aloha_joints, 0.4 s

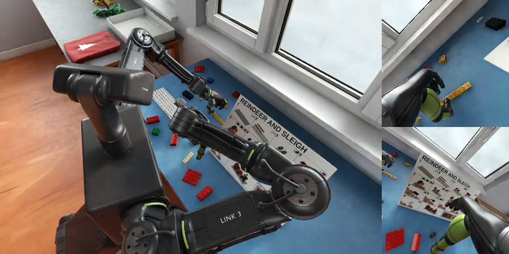R joints 114 12 -81 133 85 -103 119, 296 12 258, 0 0 -100, 100 0 0, 96, tips 15 -12 123, 21 106 124, 4 106 125, -13 107 122, -28 104 102. L joints -55 115 22 112 44 -35 82, 469 377 38, 0 0 -100, -99 -13 1, 16, tips 17 -25 106, 17 -68 108, 6 -44 74, -10 -40 66, -22 -39 60. Torso joints 327. Base. Camera 89 -373 875, 20 63 -75, 94 -33 -2
[-0.954, 2.011, 0.389, 1.948, 0.759, -0.605, 1.424, 0.16, 0.017, -0.025, 0.106, 0.017, -0.068, 0.108, 0.006, -0.044, 0.074, -0.010, -0.040, 0.066, -0.022, -0.039, 0.060, 1.992, 0.203, -1.420, 2.314, 1.476, -1.796, 2.084, 1.00, 0.015, -0.012, 0.123, 0.021, 0.106, 0.124, 0.004, 0.106, 0.125, -0.013, 0.107, 0.122, -0.028, 0.104, 0.102, 0.327, 0.000, 0.000, 0.000]

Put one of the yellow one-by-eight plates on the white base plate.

[-0.996, 2.012, 0.410, 1.933, 0.723, -0.597, 1.453, 0.16, 0.017, -0.025, 0.106, 0.017, -0.068, 0.108, 0.006, -0.044, 0.075, -0.010, -0.040, 0.065, -0.021, -0.039, 0.060, 1.991, 0.203, -1.420, 2.313, 1.476, -1.795, 2.083, 1.00, 0.015, -0.012, 0.123, 0.021, 0.106, 0.124, 0.004, 0.106, 0.125, -0.013, 0.107, 0.122, -0.028, 0.104, 0.102, 0.327, 0.000, 0.000, 0.000]
